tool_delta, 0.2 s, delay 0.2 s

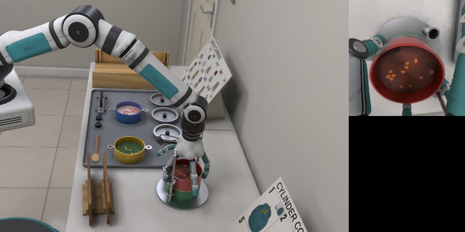R 120 906 1093, -3 100 2, 83 1 56, 117, tips 0 -68 149, 109 -35 132, 39 54 150, -39 54 150, -111 -36 131. Base. Camera 997, 5 53 85, 100 -9 0

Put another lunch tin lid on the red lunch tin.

R500499500500500500541t500478498i477508514m514518497r486519496l525508515 B500500500
